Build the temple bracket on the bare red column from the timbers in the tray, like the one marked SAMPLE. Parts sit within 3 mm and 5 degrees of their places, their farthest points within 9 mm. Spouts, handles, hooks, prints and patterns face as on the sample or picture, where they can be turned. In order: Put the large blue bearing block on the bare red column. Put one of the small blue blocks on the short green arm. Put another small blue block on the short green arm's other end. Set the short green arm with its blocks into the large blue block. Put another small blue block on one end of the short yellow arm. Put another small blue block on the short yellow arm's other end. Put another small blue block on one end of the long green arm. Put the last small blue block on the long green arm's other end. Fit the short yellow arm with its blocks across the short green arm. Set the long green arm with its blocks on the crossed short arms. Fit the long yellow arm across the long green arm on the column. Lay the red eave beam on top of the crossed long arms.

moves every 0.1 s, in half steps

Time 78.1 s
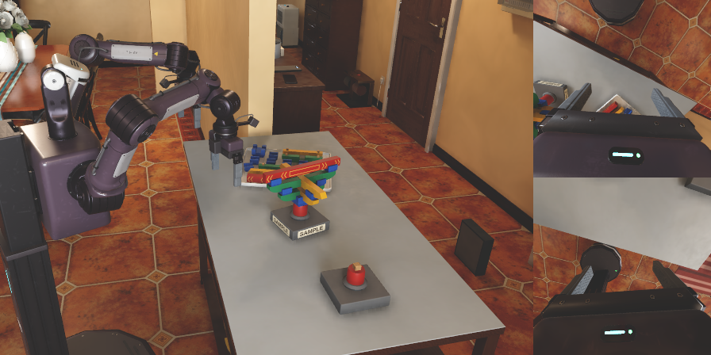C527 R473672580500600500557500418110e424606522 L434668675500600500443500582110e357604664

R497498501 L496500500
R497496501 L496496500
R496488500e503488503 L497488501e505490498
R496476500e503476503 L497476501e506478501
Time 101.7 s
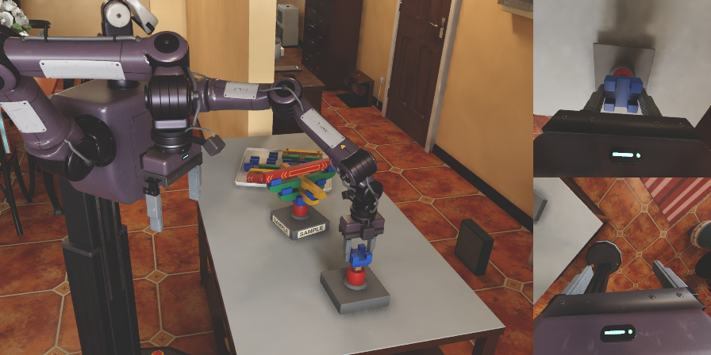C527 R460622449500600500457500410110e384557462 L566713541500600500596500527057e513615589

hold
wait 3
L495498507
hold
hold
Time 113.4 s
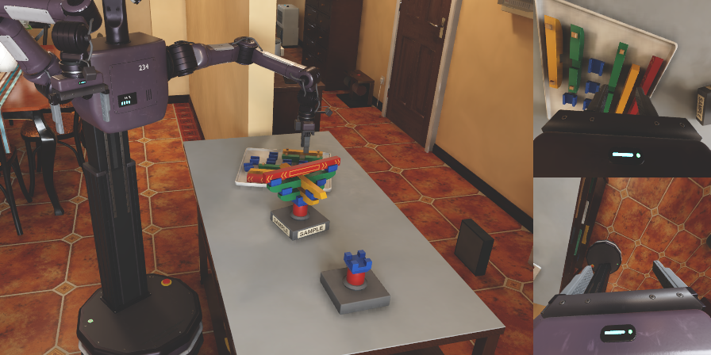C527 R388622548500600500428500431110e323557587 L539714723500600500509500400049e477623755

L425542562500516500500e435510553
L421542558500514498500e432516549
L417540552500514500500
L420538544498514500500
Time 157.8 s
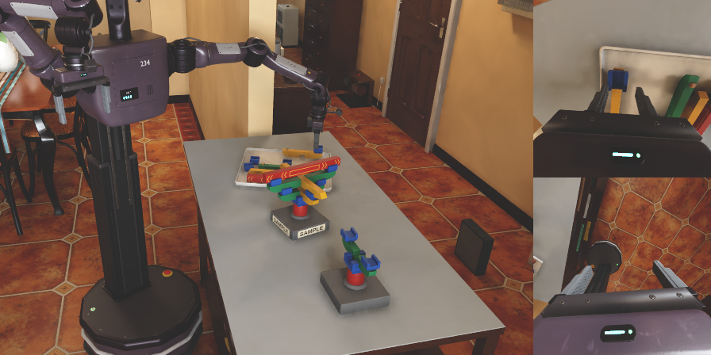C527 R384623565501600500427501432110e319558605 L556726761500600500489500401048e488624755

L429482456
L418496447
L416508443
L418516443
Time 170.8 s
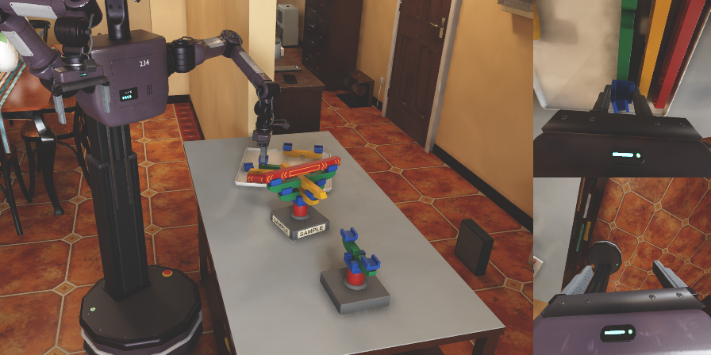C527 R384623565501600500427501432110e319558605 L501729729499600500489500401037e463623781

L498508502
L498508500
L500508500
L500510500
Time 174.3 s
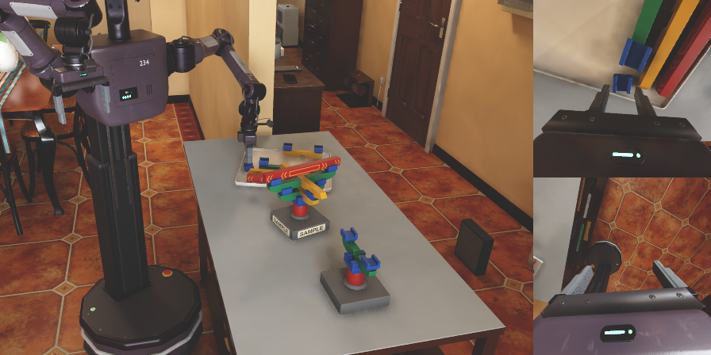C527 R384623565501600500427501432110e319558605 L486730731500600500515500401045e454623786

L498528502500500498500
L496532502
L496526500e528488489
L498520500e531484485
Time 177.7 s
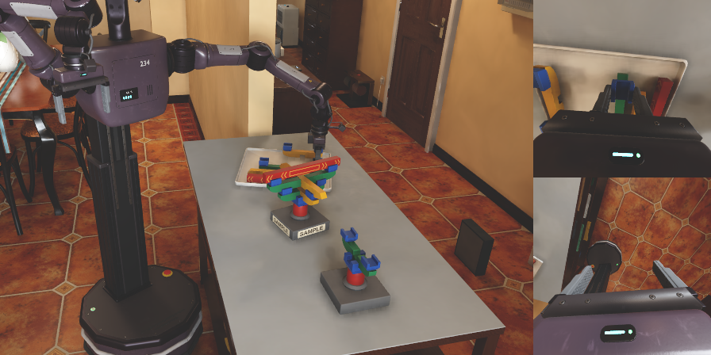C527 R384622565501600500427501432110e319558606 L556728724501600500490500400037e492626747

hold
L498500500500502500500
hold
hold
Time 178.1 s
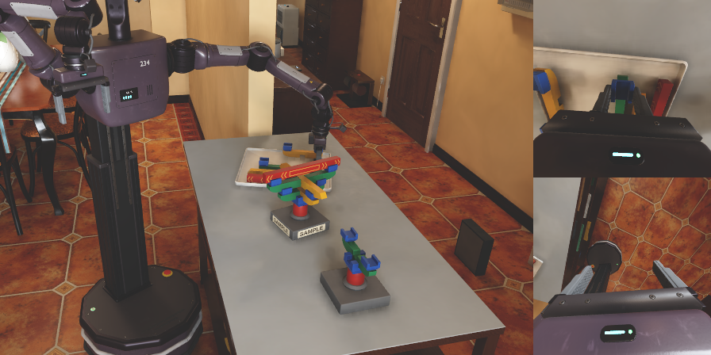C527 R384623565501600500427501432110e319558606 L557729724500600500489500401037e493626746

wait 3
L496498500
L494500502502498502500
L494502502
L496504500
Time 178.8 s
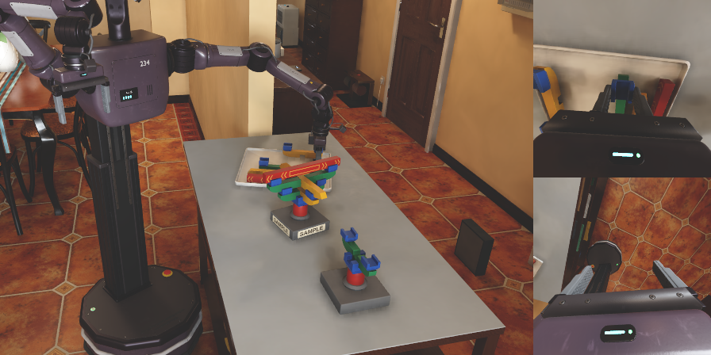C527 R384623565501600500427501432110e319558606 L556730724499600501490500400037e493627745

L496506500
L496508500
L494508500
L492510502
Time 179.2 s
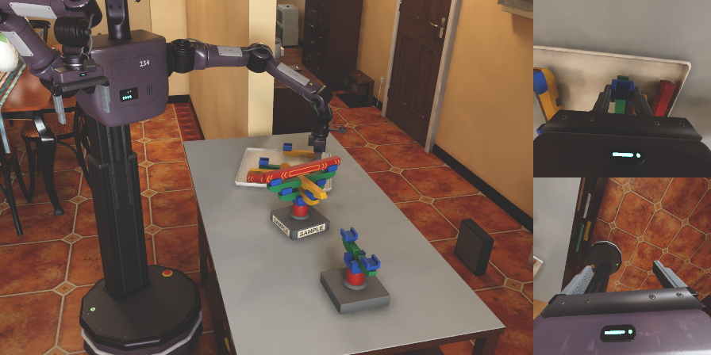C527 R384623565501600500427501432110e319558606 L556731724500600500490500400037e493627745

L492510502
L492510502
hold
L492506502
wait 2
L494502502500500500511
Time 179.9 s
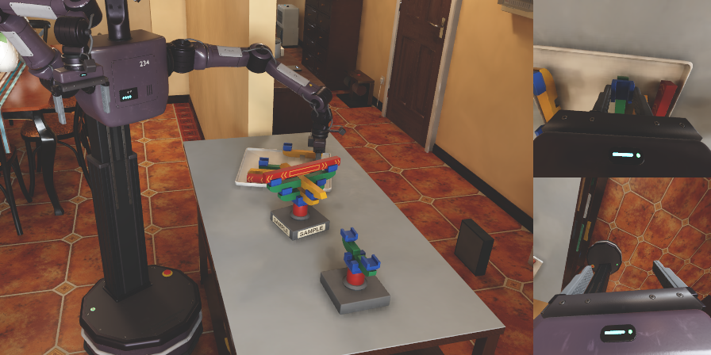C527 R384623565501600500427501432110e319558605 L556732724500600500490500400037e493628745

L496498500
hold
hold
hold
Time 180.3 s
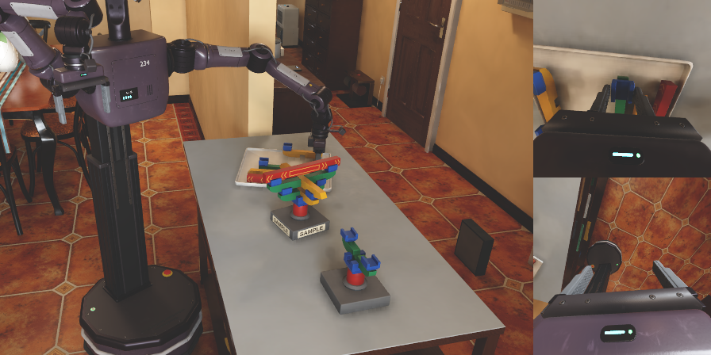C527 R384622565501600500427501432110e319558606 L556732724500600500490500400049e493628745

hold
hold
hold
L498480502
L496464508500500500485
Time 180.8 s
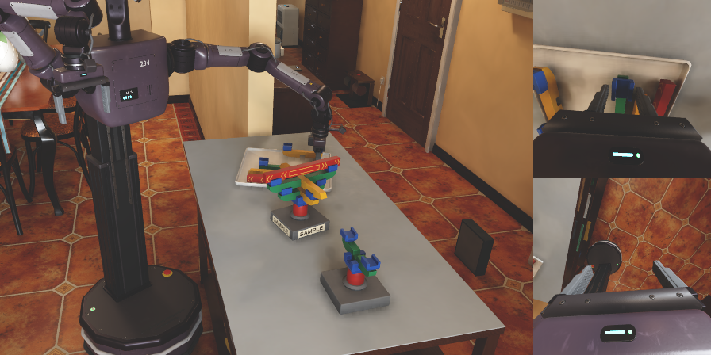C527 R384623565501600500427501432110e319558606 L556730724500600500490500400048e493627746

L485460529
L472468555500502500500
L463480579
L457490593500502500500
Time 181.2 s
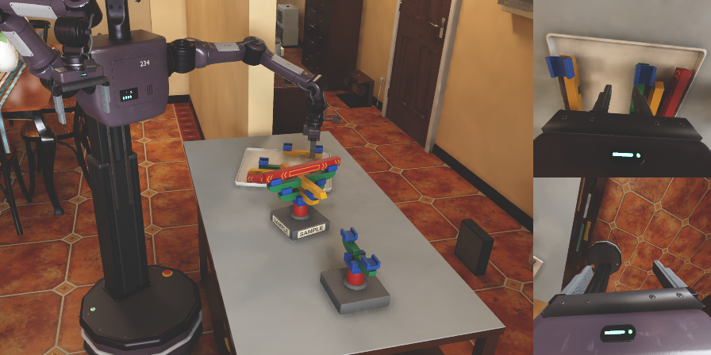C527 R384622565501600500427501432110e319558606 L550724738500600500489500401033e487624757

L455498598
L457502595500502500500
L459504587
L461506579500502500500
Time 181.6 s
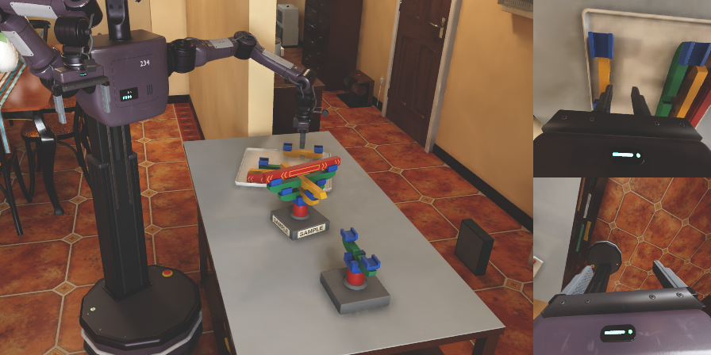C527 R384622565501600500427501432110e319558605 L541725758500600500488500401033e477622770

L472506559
L481504539
L487502524
L491500516
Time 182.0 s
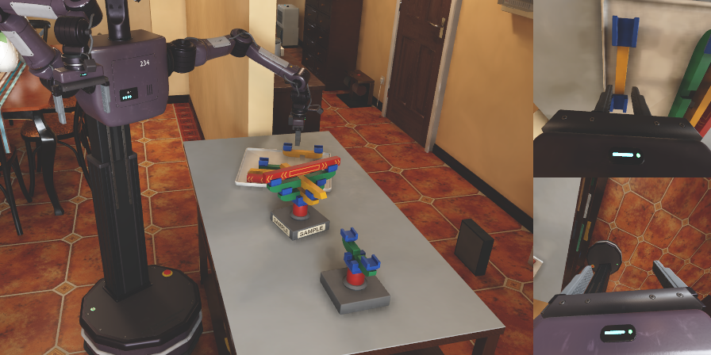C527 R384622565501600500427501432110e319558605 L538726766500600500487500401033e473620774

L494498508
L496498504
L496498502
hold
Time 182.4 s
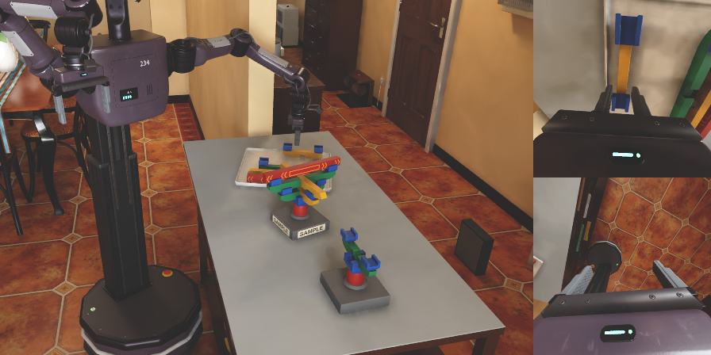C527 R384623565501600500427501432110e319558605 L537726767500600500487500401033e472620774

hold
hold
L498516500
L498536500
L498542500498500500500
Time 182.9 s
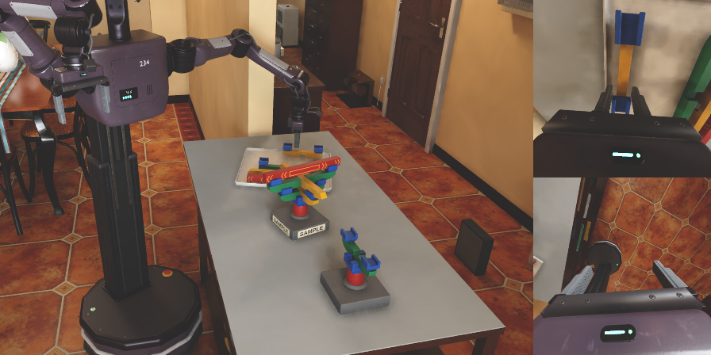C527 R384622565501600500427501432110e319558605 L537731767500600500487500401033e474621773

L498538500
L498528500
L496516502500500500467
L496506498
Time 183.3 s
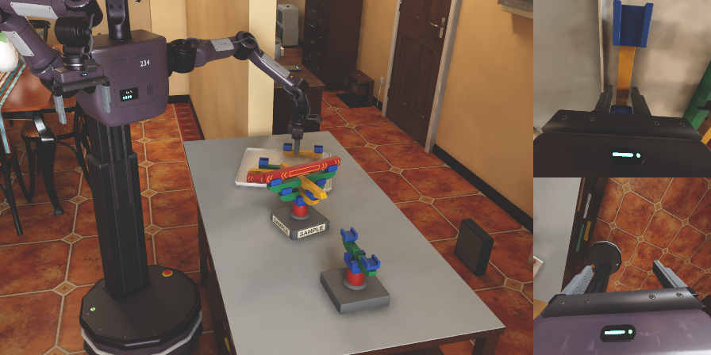C527 R384623565501600500427501432110e319558605 L537737767500600500487499401033e477622770

hold
L498500500
hold
hold
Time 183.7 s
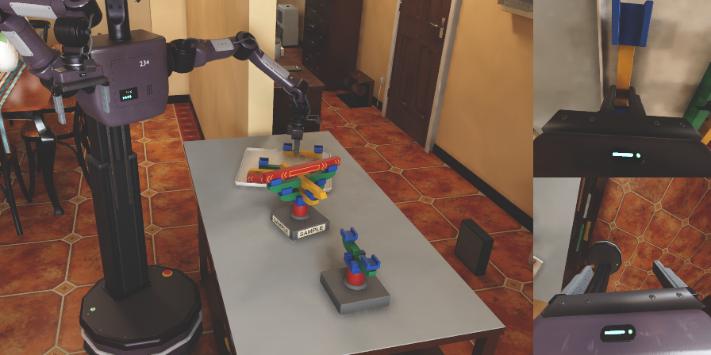C527 R384623565501600500427501432110e319558605 L537738767500600500487499401021e477622770

hold
hold
hold
L500486492
L505470478
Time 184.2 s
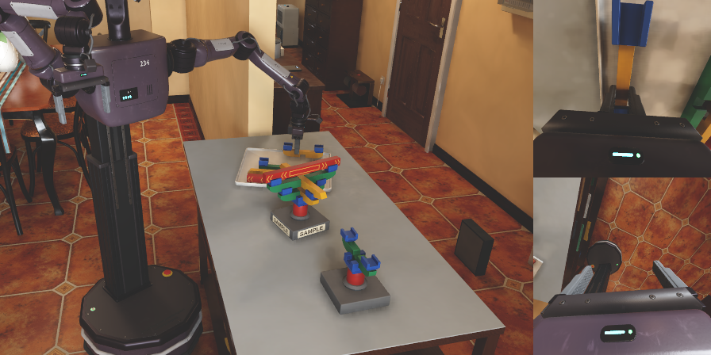C527 R384623565501600500427500432110e319558605 L538736766500600500487500401021e477622770

L512454456
L516444435500498498500
L519440421
L517440415500498500500
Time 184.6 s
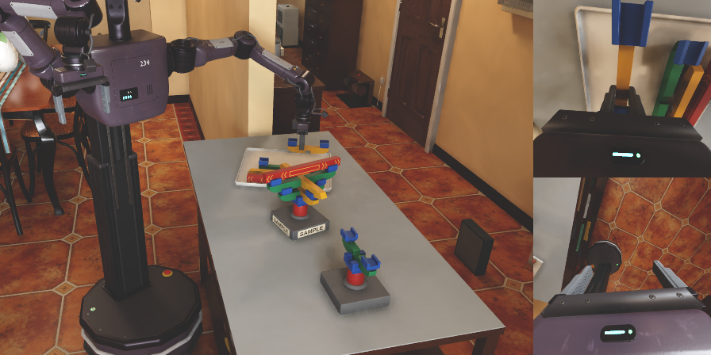C527 R384623565501600500427501432110e319558605 L542724751501600500488500401021e477621770

L517442411500496502500
L515442412
L513444410500498500500
L509444410
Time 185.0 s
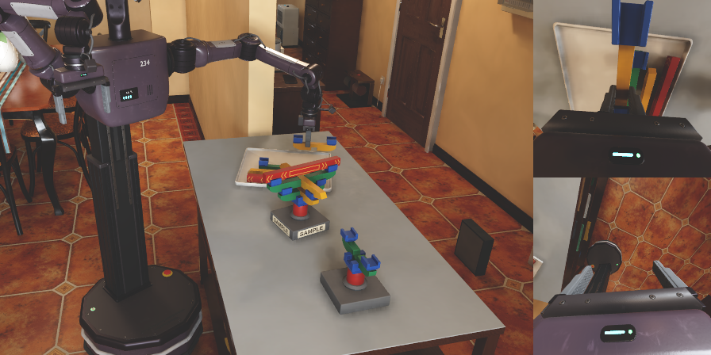C527 R384623565500600500427500432110e319558605 L546712731500600500491500400021e482622764

L505444410500498500500
L501446408500496500500e532492457
Re502498496 L499448408e530482453
Re504502496 L497450410500498500500e530470449
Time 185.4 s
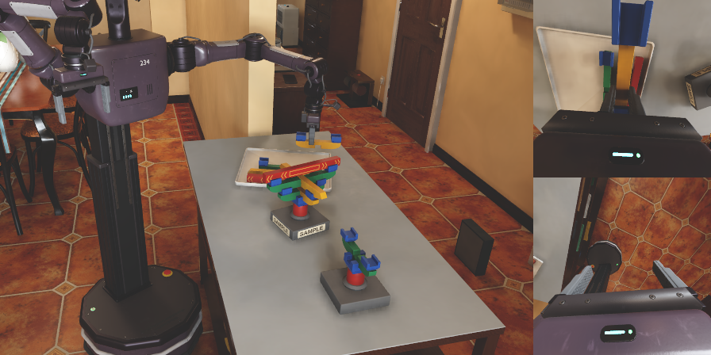C527 R384623565501600500427501432110e319558605 L547701710500600500493500400021e488620755

L493450412e526462445
L491448410500496498500e524456441
L487448408e520454439
L483448407498498500500e518458435
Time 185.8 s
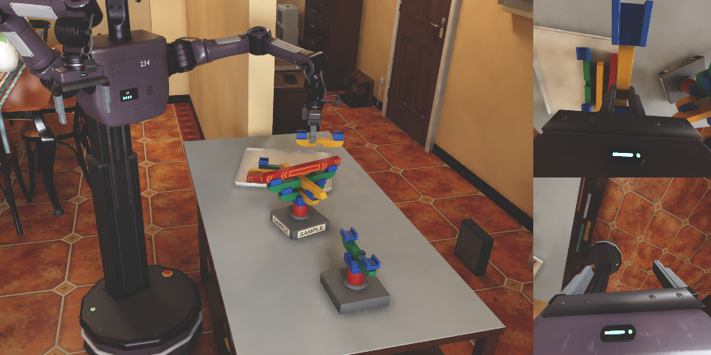C527 R384623565501600500427500432110e319558605 L545690690500600500495500400021e493611743

L479450407498498500500e516460429
L477454405500498500500e511458426
L473456405500498500500e505454424
L469456407498496500500e499454426
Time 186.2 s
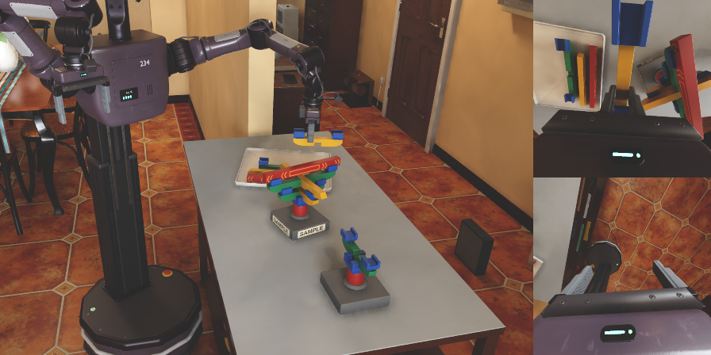C527 R384623565501600500427500432110e319558605 L540680669500600500497500400021e495601729

L465456409e495458426
L461458409500498500500e493468422
L459464409500498500500e487468419
L455470408500496500500e483472419
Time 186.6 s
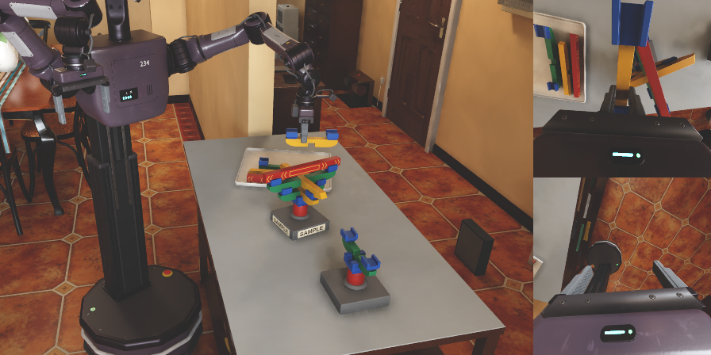C527 R384623565501600500427501432110e319558605 L532672648500600500499500400021e493593713

L453474410e479476421
L449482412500498500500e475480421
L451496420498498498500e480494429
L454512432498498498500e486508439
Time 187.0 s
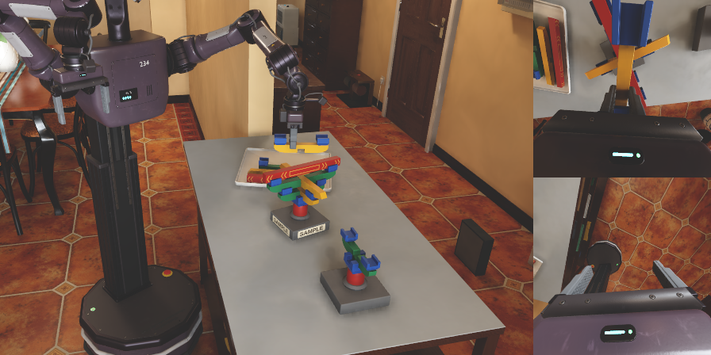C527 R383623565501600500427501432110e319558605 L522670629501600500501500400021e489589698

L469526457
L487532482
L496522498
L498508502
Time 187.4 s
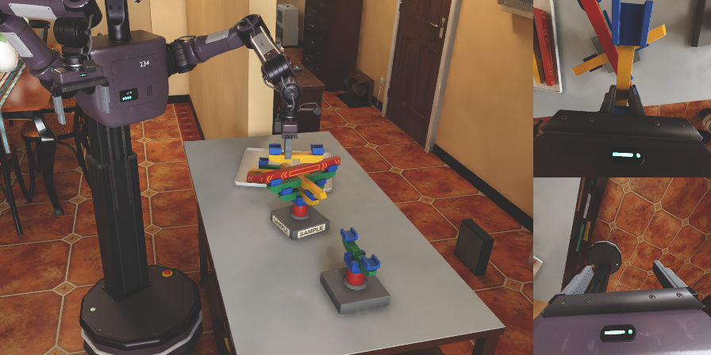C527 R384623565501600500427501432110e319558605 L519676625500600500502500400021e488592693

hold
hold
hold
hold
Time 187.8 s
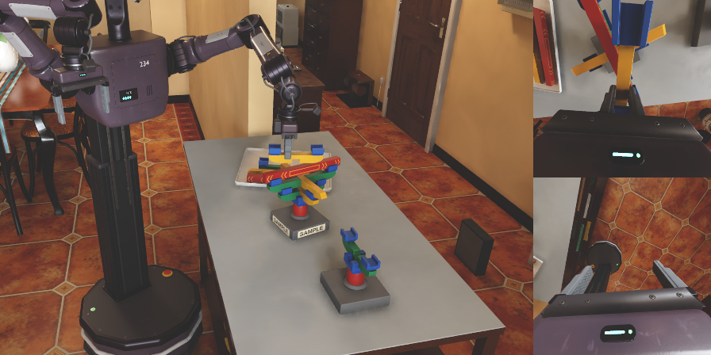C527 R383623565501600500427501432110e319558605 L519676625501600499502499400021e488592693

L500498504
L500498506
L500498506
hold
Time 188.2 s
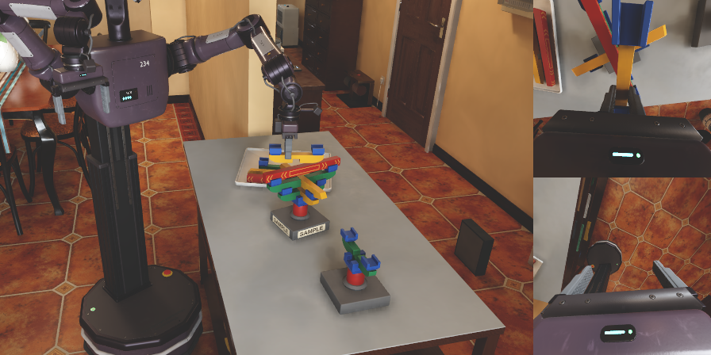C527 R384623565501600500427501432110e319558605 L519676625501600499502499400021e488592693

hold
hold
B502498501
B507495503
B512491505
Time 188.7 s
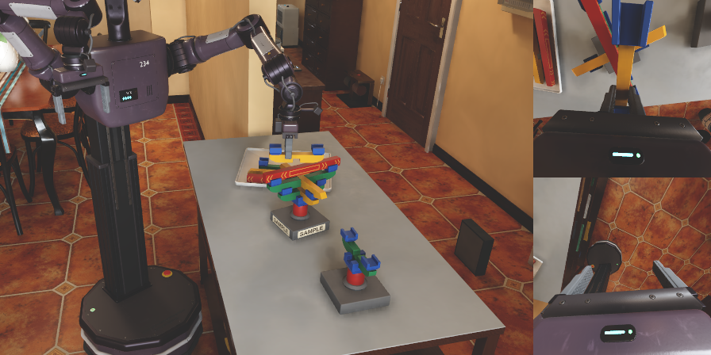C527 R384622564501600500427501432110e319558604 L519676625501600499502499400021e489592692

B518487506
B523483508
L496500496502500500500 B527480510
B531477511
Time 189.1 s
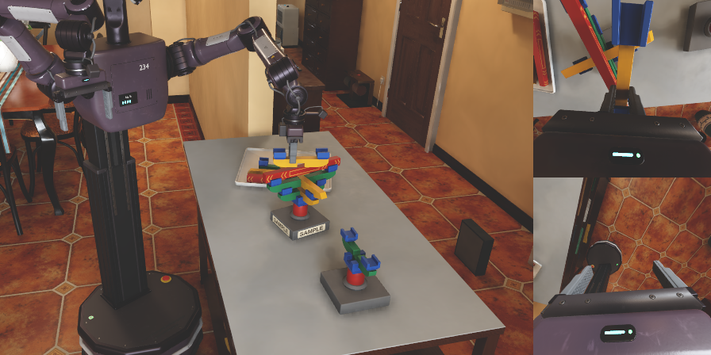C527 R389623552501600500429501430110e323558590 L523676616500600500505500400021e490592682

L496496502 B535475512
B538472514
B541470516
B544468517
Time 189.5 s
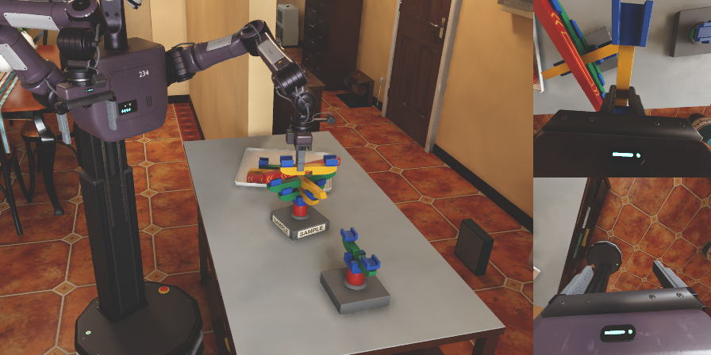C527 R397622532501600500432501427110e330558568 L528676602500600500509500400021e493592667

B546466517
B548465517
B549465518
B549465518
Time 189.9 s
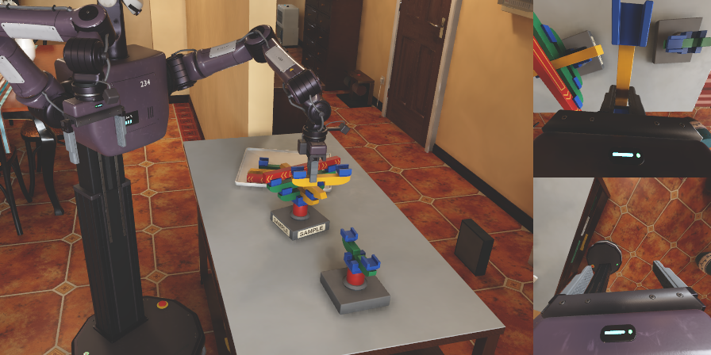C527 R409623507501600500436501423110e340558540 L536676584500600500514500401021e497592647

B549464518
B548465518
B547466517
B544468516
